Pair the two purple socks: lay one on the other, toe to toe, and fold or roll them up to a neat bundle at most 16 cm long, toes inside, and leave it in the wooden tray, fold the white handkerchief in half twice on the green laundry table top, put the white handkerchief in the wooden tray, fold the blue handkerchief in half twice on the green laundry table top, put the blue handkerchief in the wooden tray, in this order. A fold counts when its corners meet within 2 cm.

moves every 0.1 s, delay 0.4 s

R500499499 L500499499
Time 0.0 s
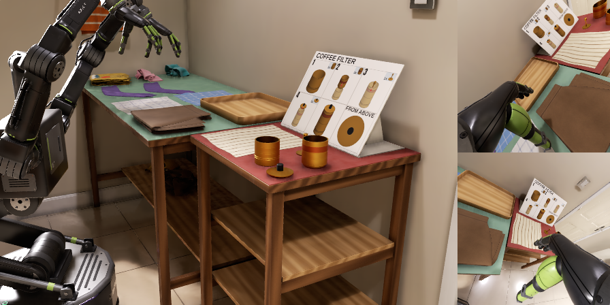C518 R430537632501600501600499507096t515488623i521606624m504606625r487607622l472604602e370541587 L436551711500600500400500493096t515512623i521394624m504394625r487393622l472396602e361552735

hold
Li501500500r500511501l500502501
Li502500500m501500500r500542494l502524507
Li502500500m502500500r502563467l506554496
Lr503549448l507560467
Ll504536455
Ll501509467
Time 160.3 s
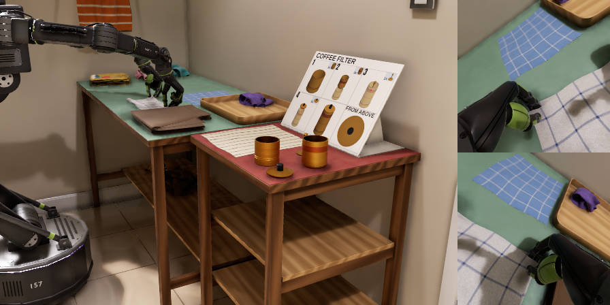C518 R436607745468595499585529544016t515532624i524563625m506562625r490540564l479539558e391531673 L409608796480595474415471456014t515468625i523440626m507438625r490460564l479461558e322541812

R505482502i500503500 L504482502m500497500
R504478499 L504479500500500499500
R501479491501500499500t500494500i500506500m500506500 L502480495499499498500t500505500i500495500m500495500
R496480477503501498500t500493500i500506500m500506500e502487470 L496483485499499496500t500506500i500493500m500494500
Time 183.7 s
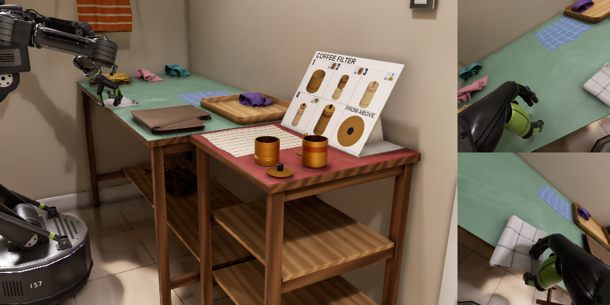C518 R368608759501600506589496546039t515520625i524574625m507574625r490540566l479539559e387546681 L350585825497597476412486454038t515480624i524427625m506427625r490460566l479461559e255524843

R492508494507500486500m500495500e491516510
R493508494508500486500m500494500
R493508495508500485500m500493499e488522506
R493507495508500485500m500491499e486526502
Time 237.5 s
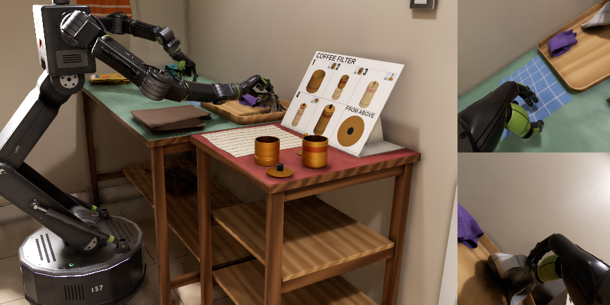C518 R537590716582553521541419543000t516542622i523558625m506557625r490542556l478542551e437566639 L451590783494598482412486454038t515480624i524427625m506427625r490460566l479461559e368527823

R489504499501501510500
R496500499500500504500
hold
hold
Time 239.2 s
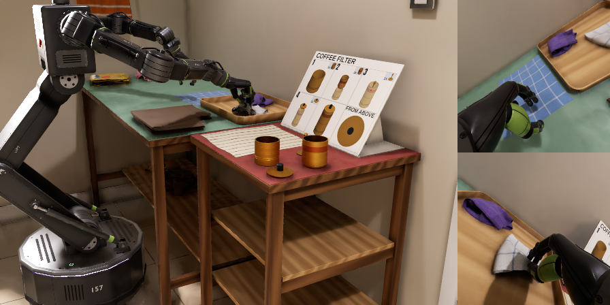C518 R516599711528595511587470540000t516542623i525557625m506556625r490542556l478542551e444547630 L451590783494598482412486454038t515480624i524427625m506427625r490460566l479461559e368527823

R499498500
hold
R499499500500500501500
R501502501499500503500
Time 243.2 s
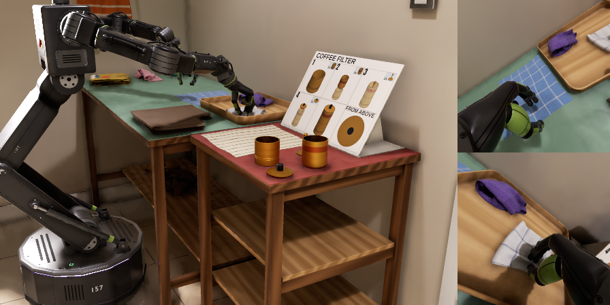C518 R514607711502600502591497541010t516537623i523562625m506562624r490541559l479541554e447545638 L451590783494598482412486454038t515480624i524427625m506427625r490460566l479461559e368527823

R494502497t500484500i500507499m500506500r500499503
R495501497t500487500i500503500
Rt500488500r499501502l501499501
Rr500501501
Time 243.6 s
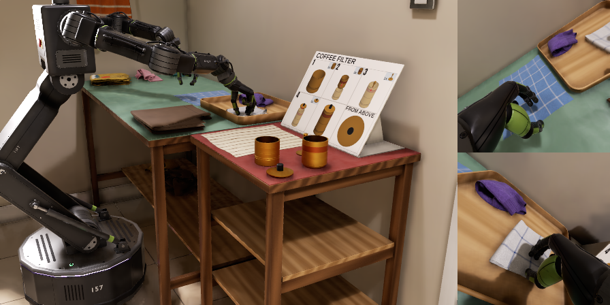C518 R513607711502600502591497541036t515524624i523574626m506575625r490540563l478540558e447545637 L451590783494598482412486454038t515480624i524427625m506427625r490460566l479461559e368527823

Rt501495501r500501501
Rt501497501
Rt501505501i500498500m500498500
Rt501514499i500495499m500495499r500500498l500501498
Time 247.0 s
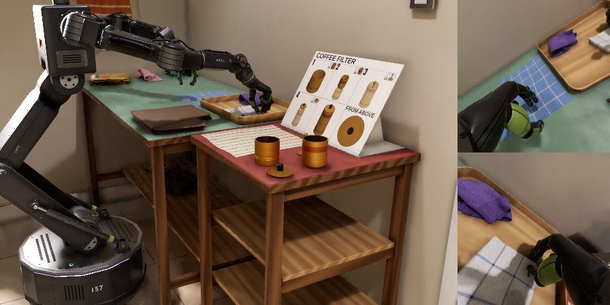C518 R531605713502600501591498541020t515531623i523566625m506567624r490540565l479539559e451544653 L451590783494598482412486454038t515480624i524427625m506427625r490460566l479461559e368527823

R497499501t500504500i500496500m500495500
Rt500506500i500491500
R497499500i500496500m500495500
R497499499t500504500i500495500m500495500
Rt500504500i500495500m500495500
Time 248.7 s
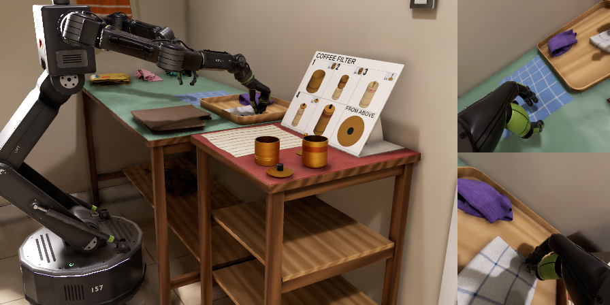C518 R530606713502600501591497541000t515538626i524550626m507551627r490540566l479539560e450545652 L451590783494598482412486454038t515480624i524427625m506427625r490460566l479461559e368527823

Rr500500497l501501497
R499499500r500500497
Rr500500497l500500498
Rr500501497l500500498
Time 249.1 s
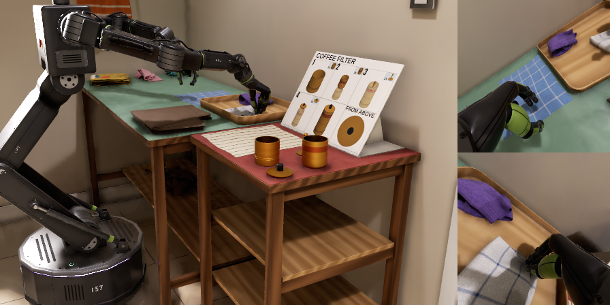C518 R530606713502600501591497541000t514539626i524548625m505549627r490540564l479539557e450545652 L451590783494598482412486454038t515480624i524427625m506427625r490460566l479461559e368527823

Rl500500498
Rr500501498l500501498
hold
R499498500r499501499l500501499
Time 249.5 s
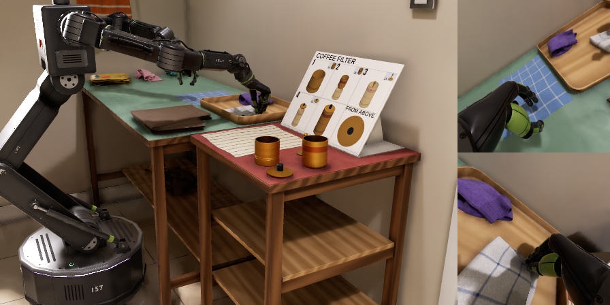C518 R530606713502600501591498541000t514541626i524549625m504549627r490540559l479540554e450545652 L451590783494598482412486454038t515480624i524427625m506427625r490460566l479461559e368527823

R500496499r499501499l500501499
R501493498r500501499
R503491496r500501499
R505492494r500501499
R505494492
R504497492
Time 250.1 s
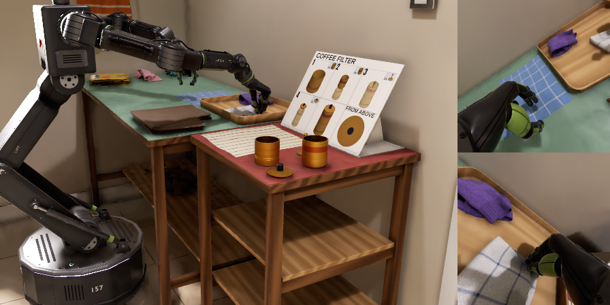C518 R531605713502600501591498541000t514541626i524549625m504549627r490542557l478542551e451544652 L451590783494598482412486454038t515480624i524427625m506427625r490460566l479461559e368527823

R504500493
R503502495
R502501497
hold
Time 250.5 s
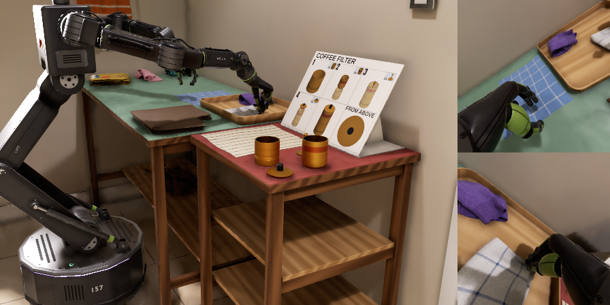C518 R533603710502600501591498541000t514541626i524549625m504549627r490543556l478542551e451543652 L451590783494598482412486454038t515480624i524427625m506427625r490460566l479461559e368527824

hold
hold
R498498498501505500500
R497499498502510500500
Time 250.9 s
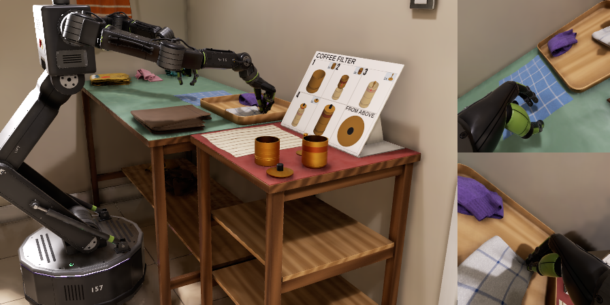C518 R535604708502600501591498541000t514541626i524549625m504549627r490543556l478542551e451544652 L451590783494598482412486454038t515480624i524427625m506427625r490460566l479461559e368527823

R496499498501512500500e501496499
R497500499500511500500
R498500499500510500500
R497502499500509501500
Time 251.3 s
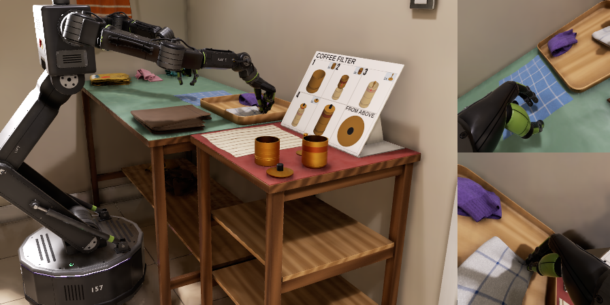C518 R534603707502600502594497535000t515541626i524549625m504549627r490543556l478542551e451544651 L451590783494598482412486454038t515480624i524427625m506427625r490460566l479461559e368527824

R498501500500506500500
hold
hold
R498498500
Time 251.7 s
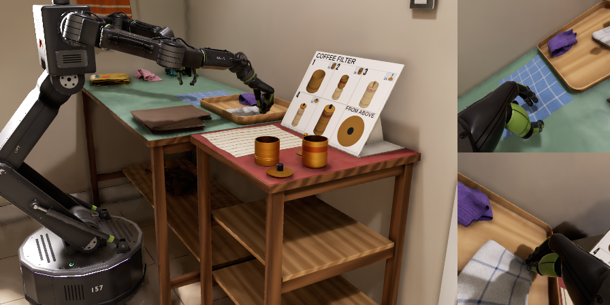C518 R534604707502600502598497520000t515541626i525549625m504548627r490543556l478542551e451543652 L451590783494598482412486454038t515480624i524427625m506427625r490460566l479461559e368527823

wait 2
R499498501t502522492m501490494
R500497502t502517494i497493497m502493495r500499502l500499501
R500495503500499500500t501499498i500506500m503505498r500498506l501498505
R499492502500498500500t500486499i501516500m503518500r500497506l500499506
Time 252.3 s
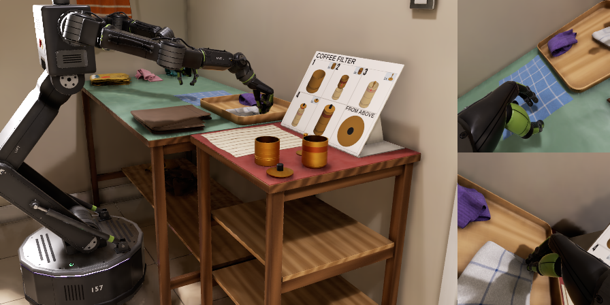C518 R534605707503600502598497518000t515541626i525549625m504548627r490543556l478542551e451543652 L451590783494598482412486454038t515480624i524427625m506427625r490460566l479461559e368527823

R498488499500496500500t499483499i500516500m501518500r500499507l501499507
R496485496500494500500t499495499i499504500m501505500
R492485492500492500500t500494500i499506500m501506500r500501503
R489487488500491500500i499504500
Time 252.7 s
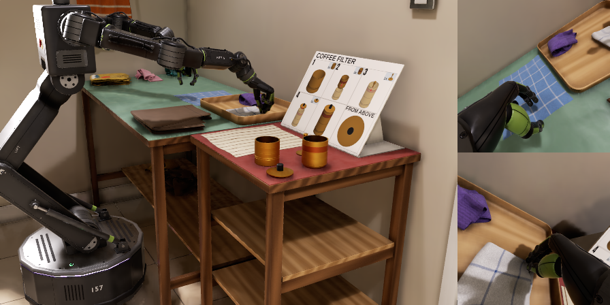C518 R534603708502600502598497519002t516538625i525556626m506555625r490540561l478540555e451542653 L451590783494598482412486454038t515480624i524427625m506427625r490460566l479461559e368527823

R485489483500489500500r500500501
R483492481500488500500m500501500
R488495487500492500500
R495498496
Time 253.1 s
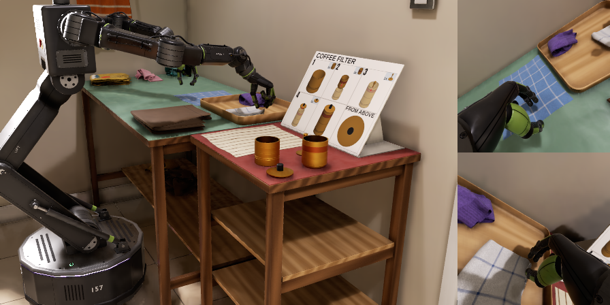C518 R531598705502600502595497530025t515527625i524567626m507567626r490541566l479539559e450540645 L451590783494598482412486454038t515480624i524427625m506427625r490460566l479461559e368527823

hold
R499499501
hold
hold
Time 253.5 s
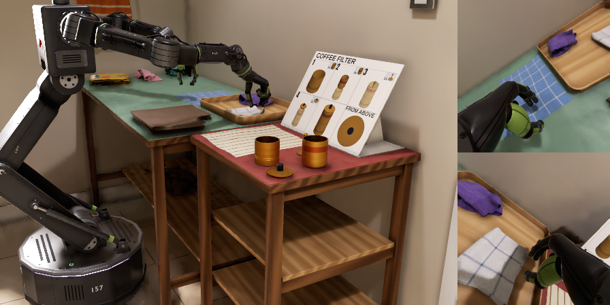C518 R527596699502600502591497541028t515525625i524569626m507569626r490540566l479539559e448540636 L451590782494598482412486454038t515480624i524427625m506427625r490460566l479461559e368527823

R498498499
hold
R499499500
hold
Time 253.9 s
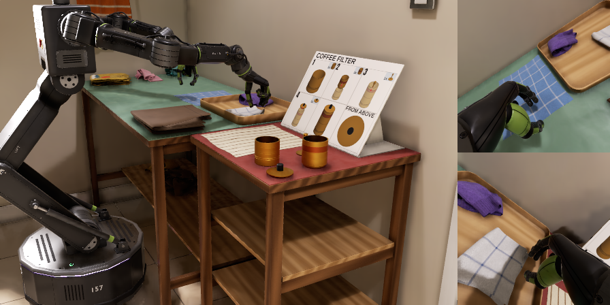C518 R527596700502600502591497541029t515525625i524569626m507568626r490540566l479539559e448540636 L451590783494598481412486454038t515480624i524427625m506427625r490460566l479461559e368527823

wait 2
R490507506500504500500t500493500i500507500m499507500
R482515511500509500500
R483518510500508500500
R489516507500506500500
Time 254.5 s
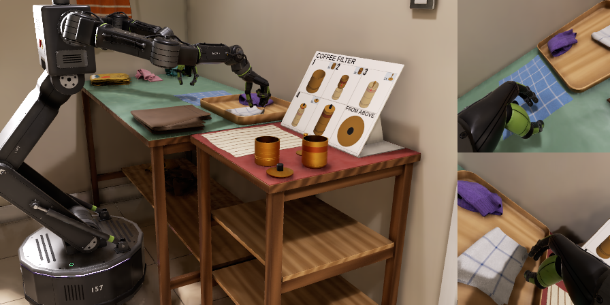C518 R527596699502600502591497541029t515525625i524569626m507568626r490540566l479539559e448540636 L451590783494598482412486454038t515480624i524427625m506427625r490460566l479461559e368527823

R496512504
R501509503
R506505501
R509501501
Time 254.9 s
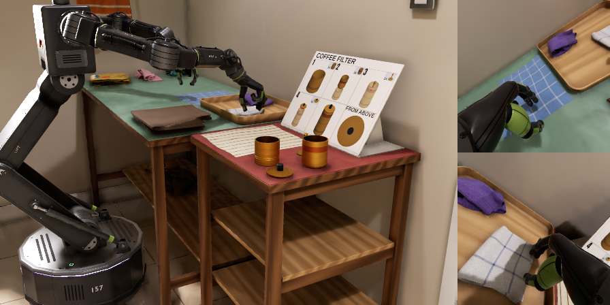C518 R522601703502600502595497533041t515519625i524575626m506575626r490540566l479539559e448542636 L451590783494598482412486454038t515480624i524427625m506427625r490460566l479461559e368527823

R509499502
R509499502e504497511
R509499501
R507500501
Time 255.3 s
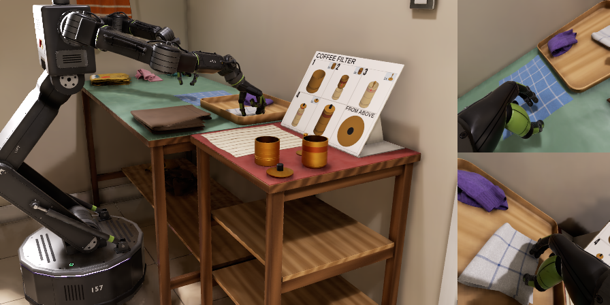C518 R523606704502600502595498530042t515518625i524576626m506575626r490540566l479539559e448545640 L451590783494598482412486454038t515480624i524427625m506427625r490460566l479461559e368527823

R504501501
R502503501
Rt500501499
hold
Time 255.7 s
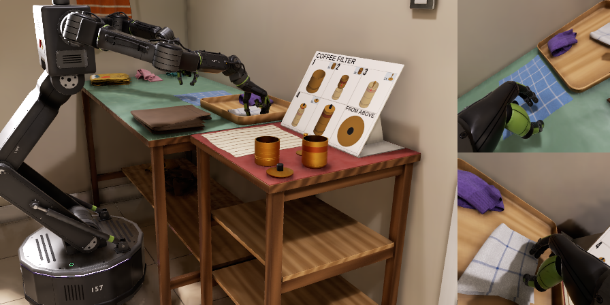C518 R527606704502600502595498530043t515518625i524575626m506575626r490540566l479539559e449544644 L451590783494598482412486454038t515480624i524427625m506427625r490460566l479461559e368527823

R499503499t501502499i500500499
Rt501502500m501501500
Rt501503500
hold
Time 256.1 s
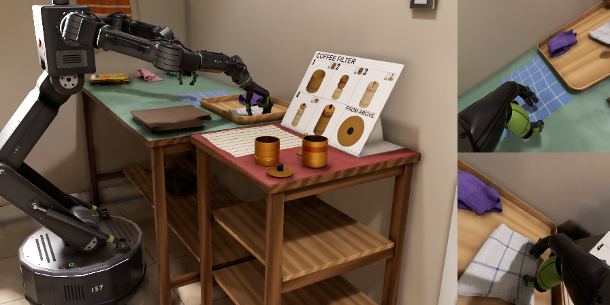C518 R529607705502600502595497530044t515517624i524575626m506575625r490540566l479539559e450544645 L451590783494598482412486454038t515480624i524427625m506427625r490460566l479461559e368527823

R498502499m500501500
R492502497
R486502494t501503501
R483502493
R484502493t500498501
R489502495t499496501
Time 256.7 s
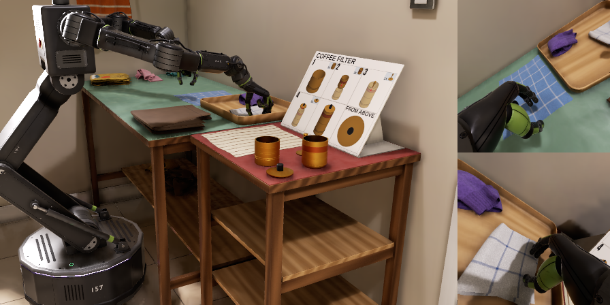C518 R529607705502600502595497530043t515517624i524575625m507576625r490540566l479539559e450544645 L451590783494598482412486454038t515480624i524427625m506427625r490460566l479461559e368527823

Rt499495501
Rt499494500
Rt499494500
Rt499494500
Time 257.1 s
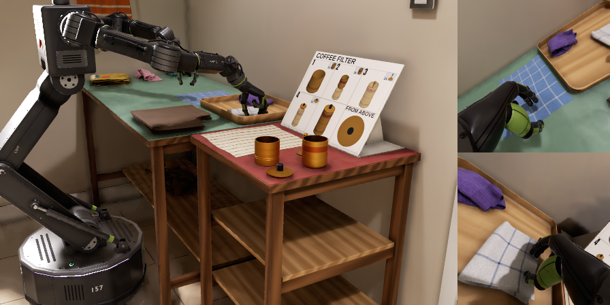C518 R523607702502600503595497530038t516523624i524575625m507576625r490540566l479539559e448544638 L451590783494598482412486454038t515480624i524427625m506427625r490460566l479461559e368527823

Rt499494500
B500502500
Rt499495501 B500503500
R497502499 B500504500
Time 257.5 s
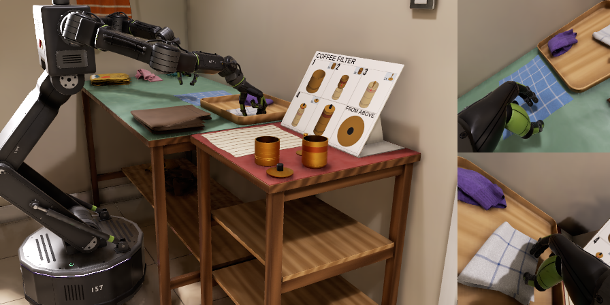C518 R523607702502600503595497530041t516520624i524575625m507576625r490540566l479539559e448544638 L451590783494598482412486454038t515480624i524427625m506427625r490460566l479461559e368527823

B500505500
B500506500
B500506500
Rt502498500 B500507500
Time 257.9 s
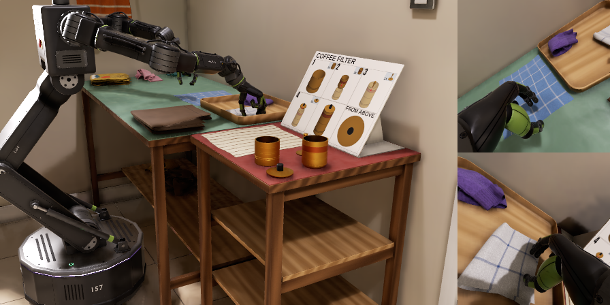C518 R522607703502600503595497530043t514517624i524575625m507576625r490540566l479539559e447544638 L451590783494598482412486454038t515480624i524427625m506427625r490460566l479461559e368527824

B500508500
Rt503499500 B500509500
Rt503504500i500499501m500498500 B500509500
Rt503511499i500497500m500496499r500500498l500500498 B500510500
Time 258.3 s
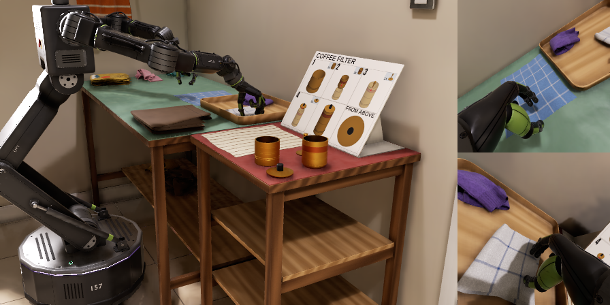C518 R521607705502600502595497530045t513516625i524575625m507576625r490540566l479539559e446544641 L449590786494598482412486454038t515480624i524427625m506427625r490460566l479461559e367527827

Rt503516497i499494499m500493498r500500497 B500510501
Rt502512498i500494499m500494499r500500497l501500497 B500510501
Rt501504500i500497500m500497500r500500497 B500511500
Rt500499501r500500497l501500498 B500511499
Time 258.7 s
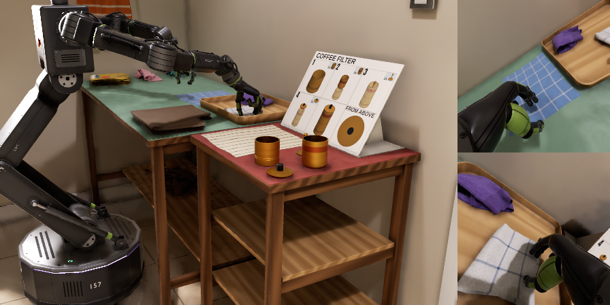C518 R519607709502600502595497530040t514519624i524574625m506574625r490540566l479540559e444544644 L448590789494598482412486454038t515480624i524427625m506427625r490460566l479461559e365527830

Rt500497501m500500501r500500497l500500498 B500511500
Rr500501498 B500510500
Rt501497501r500501500 B500510500
Rt501497501l500500501 B500510500
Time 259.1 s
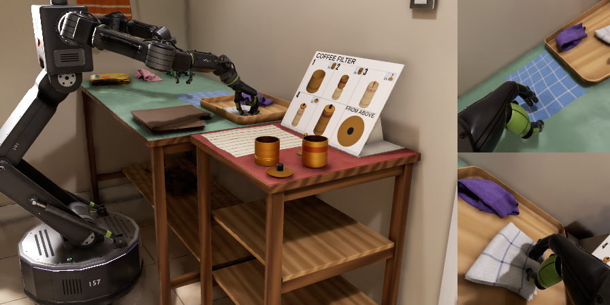C518 R517607712502600502595497530024t515530623i523569625m506569624r490540562l479540556e442544647 L446590793494598482412486454038t515480624i524427625m506427625r490460566l479461559e363527833

Rr500500502l500500502 B500509500
Rt501497501r500500502 B500508500
Rr500500502l500500502 B500508500
Rr500500502 B500508500
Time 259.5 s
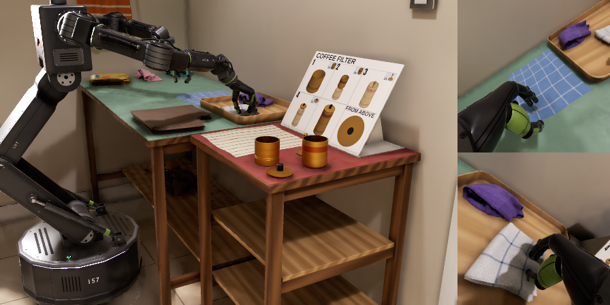C518 R515607717502600502595497530026t514528623i523569625m506569625r490541560l479540555e440544652 L443590798494598482412486454038t515480624i524427625m506427625r490460566l479461559e360527839

B500507500
B500506500
Rr500500501l500500501 B500504500
B500503500
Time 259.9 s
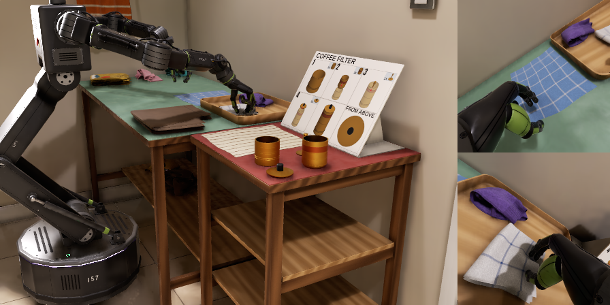C518 R513607720502600502595497530028t514526624i523569625m506569625r490541563l479540557e439544655 L442590800494598482412486454038t515480624i524427625m506427625r490460566l479461559e359527841

B500503500
hold
B500503500
B500512501
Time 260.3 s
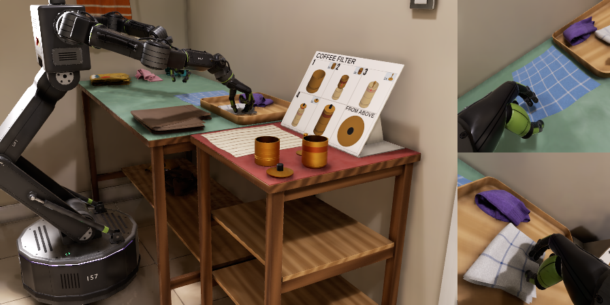C518 R512607722502600502595497530028t514526624i523569625m506569625r491541564l478540558e437544657 L441590803494598481412486454038t515480624i524427625m506427625r490460566l479461559e358527843

B500527500
B500538500
B500540500
B500533501
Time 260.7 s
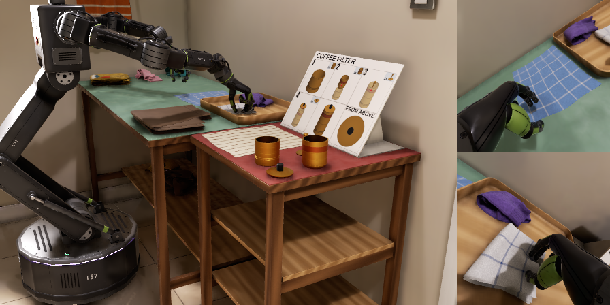C518 R512607723502600503595497530028t513526624i523569625m506569625r490541564l478540558e437544658 L440590803494598482412486454038t515480624i524427625m506427625r490460566l479461559e357527844

B500517500
hold
hold
hold
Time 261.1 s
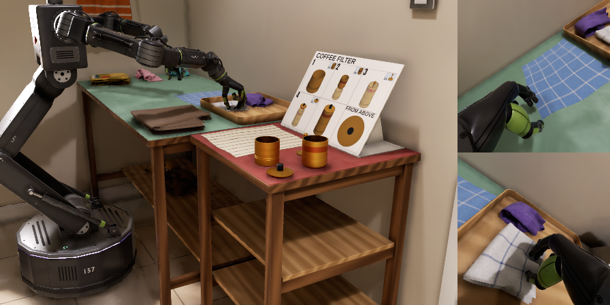C518 R503607740502600502595497530029t514525624i523569625m506569625r490541564l478540558e429544674 L431591821495598481412486454038t515480624i524427625m506427625r490460566l479461559e349528860

hold
hold
hold
hold
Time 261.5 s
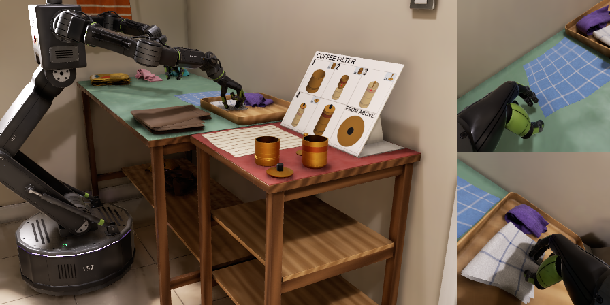C518 R504607738502600503595497530028t517526624i523569625m506569625r490541564l478540558e428544674 L432590818494598482412486454038t515480624i524427625m506427625r490460566l479461559e349527860

hold
R499500499
R498501500t501497501i500501501m500501501r500500501
R496502500500501500500t500491501i501507501m500508501l501500501 L499499501
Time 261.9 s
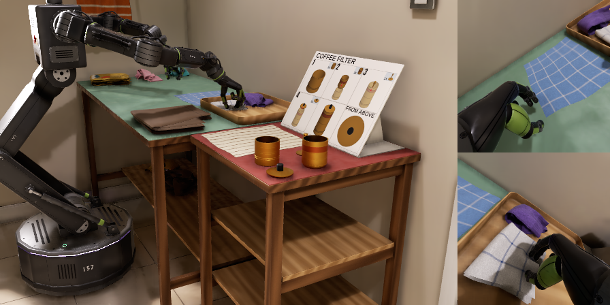C518 R503607739502600502595497530028t514526624i523569625m506569625r490541564l478540558e429544674 L432590820494598481412486454038t515480624i524427625m506427625r490460566l479461559e349527860

Rt500487500i500511500m500512500
R495502499t500487500i500510500m500511500
Rt500488500m500508500
Rt500490500m500505500r500499501
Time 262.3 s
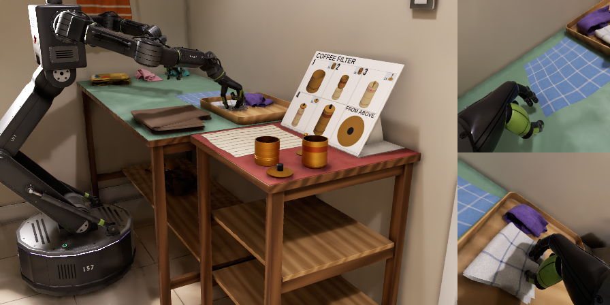C518 R503607739502600503596497530031t515525624i524571626m506571625r491541565l479539559e428544674 L432590820494598482412486454038t515480624i524427625m506427625r490460566l479461559e349527860

Rt500490500m500504500
hold
hold
hold
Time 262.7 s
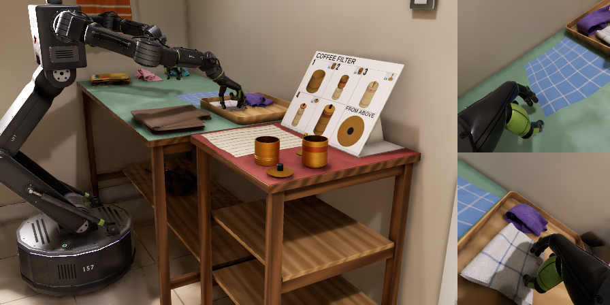C518 R503607738502600503596497529050t515516624i524581626m506581625r491541566l479540559e428544673 L432590820494598482412486454038t515480624i524427625m506427625r490460566l479461559e349527861

Rt500495501
Rt500496501m499500501
Rt500500501i500499500
Rt500508500i500496500m500497500r499501498l500500499
Rt501515498i500493499m500494499r500500497l500500497
Rt501519497i499492499m500492498r500500497
Rt501513498i500494499m500493499r500500497l500500497
Rt500505500r500500497
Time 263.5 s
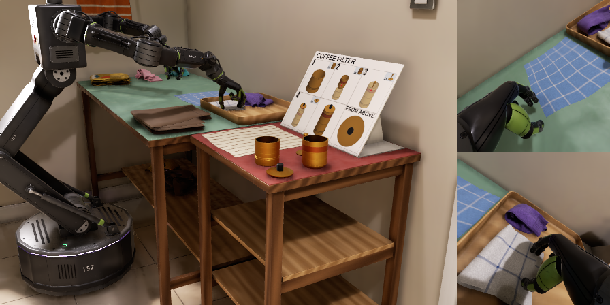C518 R502607738502600503596498529057t515510625i524581626m506583625r491540566l479540559e428544673 L432590820494598482412486454038t515480624i524427625m506427625r490460566l479461559e349527861

Rt500499501i500498500r500500497l500501498
Ri500498501m500498501r500500497l500501498
Rt500498501r500501498
Ri500499500
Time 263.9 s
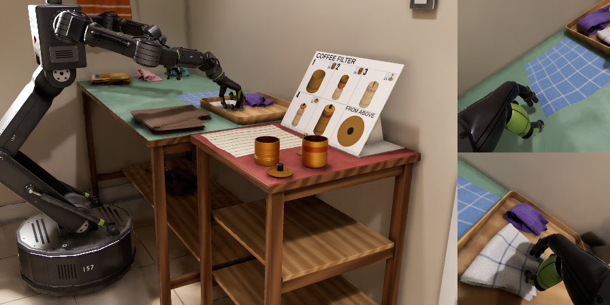C518 R502607738502600503596498529033t516527623i523573625m506576624r490540563l479540556e428544673 L432590820494598482412486454038t515480624i524427625m506427625r490460566l479461559e349527860

R498501501t499494501i500503500m500502501r500500501l500500501
R498500501t499488501i500509500m500508501r500499503l501498503
R498499501t499484501i500513500m500511500r500500506l500498504
R497498500t500485500m500510500l500500502
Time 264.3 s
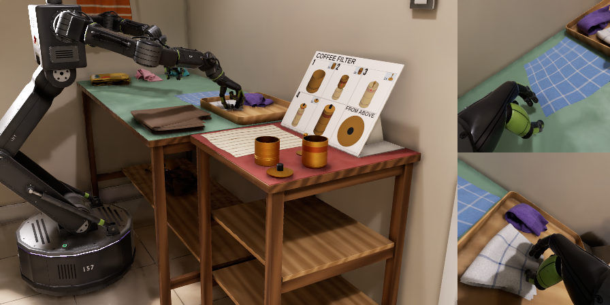C518 R503607738502600503596497529031t516526623i523571625m506573625r490540559l479541554e428544673 L432590820494598482412486454038t515480624i524427625m506427625r490460566l479461559e349527860

R497496500t500488500m501507500l500500502
R497492500t500496500i500497500m500498500r500500502
R499487500500501500500t500504500i500499500m500499500l500500502
R501484498500503500500t501514499i500496500m500496499r500500499l501500500
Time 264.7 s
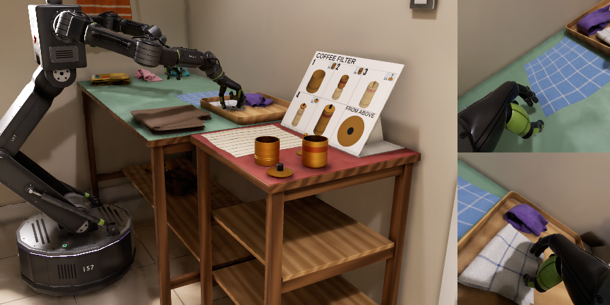C518 R502607739502600503596498529052t515515624i523581625m506582625r491540564l479539557e428544673 L432590820494598482412486454038t515480624i524427625m506427625r490460566l479461559e349527860

R503483496500506500500t501519498i500494500m500494499r500500497l501501498
R505484494500509500500t500503500i500496500m500496500r499500500l500500501
R506486493500512500500t499498501i500496500m500496501
R506489492500512500500t499498501i500499500m500500501
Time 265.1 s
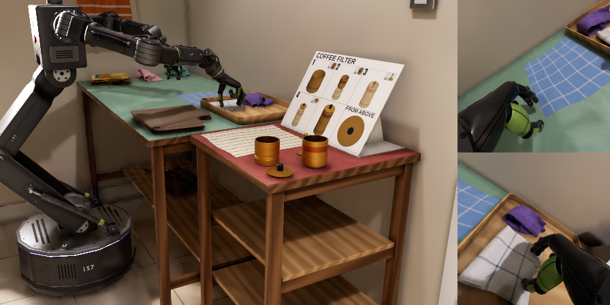C518 R502602738502600503596498527053t515514624i523581625m506583625r491540566l479539559e428542672 L432590820494598482412486454038t515480624i524427625m506427625r490460566l479461559e349527861

R504493495500508500500t500508499i500496500m500497500r500500499l500500499
Rt500502500i500498500m500498500r501500500l501500500
Rt500497500i501500500m500498500
Ri500501500r500500501l500500501
